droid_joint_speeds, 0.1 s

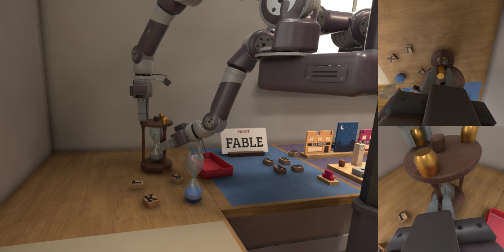R joints -56 86 18 56 41 -44 -15, 477 249 107, 79 36 -50, 41 -91 0, 12. L joints 13 56 20 63 0 41 36, 547 301 210, 0 0 -100, 75 -66 0, 23. Torso joints 899. Base. Camera -255 704 365, 77 -60 -21, -61 -79 3

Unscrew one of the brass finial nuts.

[0.00, 0.00, 0.00, 0.00, 0.00, 0.00, 0.00, 1.00, 0.01, 0.00, 0.00, -0.01, 0.01, 0.00, 2.21, 1.00, 0.000, 0.000, 0.000, 0.00]
